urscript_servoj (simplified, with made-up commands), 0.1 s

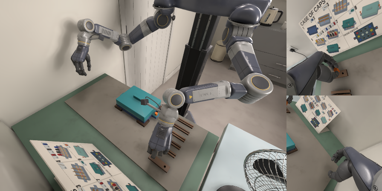R joints 55 59 -41 77 57 -86 -23, 568 -386 205, 0 1 -100, 94 34 0, 34, tips 15 22 125, 24 71 125, 7 71 126, -10 40 66, -22 39 60. L joints 27 72 -88 68 39 -66 65, 655 158 99, 0 0 -100, -96 -26 0, 7, tips 15 -37 124, 24 -58 125, 6 -59 125, -10 -40 64, -21 -40 57. Torso joints 599. Base. Camera 888 269 656, -57 -43 -70, -62 79 2
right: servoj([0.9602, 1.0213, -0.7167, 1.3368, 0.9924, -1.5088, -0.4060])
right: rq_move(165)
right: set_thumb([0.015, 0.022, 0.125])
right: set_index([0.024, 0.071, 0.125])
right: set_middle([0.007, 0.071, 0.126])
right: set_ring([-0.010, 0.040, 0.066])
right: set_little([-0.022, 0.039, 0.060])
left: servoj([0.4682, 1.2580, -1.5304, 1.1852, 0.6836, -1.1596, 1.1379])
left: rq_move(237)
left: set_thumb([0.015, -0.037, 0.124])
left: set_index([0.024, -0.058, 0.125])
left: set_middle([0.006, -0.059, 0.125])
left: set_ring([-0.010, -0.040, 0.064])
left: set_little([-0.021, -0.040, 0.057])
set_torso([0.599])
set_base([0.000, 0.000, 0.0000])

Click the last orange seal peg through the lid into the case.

right: servoj([0.9602, 1.0221, -0.7163, 1.3358, 0.9929, -1.5088, -0.4065])
right: set_little([-0.021, 0.039, 0.060])
left: servoj([0.4415, 1.3204, -1.4938, 1.2888, 0.7264, -1.2661, 1.1455])
left: rq_move(255)
left: set_thumb([0.017, -0.058, 0.116])
left: set_index([0.021, -0.047, 0.122])
left: set_middle([0.005, -0.047, 0.120])
left: set_ring([-0.010, -0.040, 0.061])
left: set_little([-0.021, -0.040, 0.055])
set_base([0.000, 0.000, -0.0002])
